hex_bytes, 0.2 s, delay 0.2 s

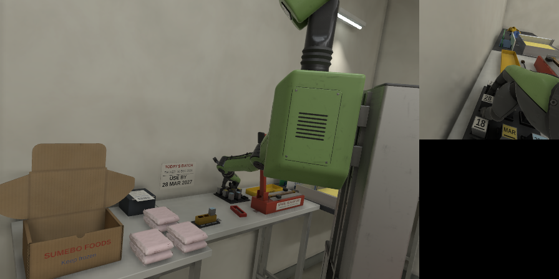R 147 451 1464, -21 89 40, 83 -5 55, 16, tips 15 25 124, 15 69 126, 6 44 74, -10 40 66. Base. Camera 491, 1 13 99, 99 -11 0

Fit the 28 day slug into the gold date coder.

800800800800800800EAA7FF83A8008077AD80B800800800800800800800800800
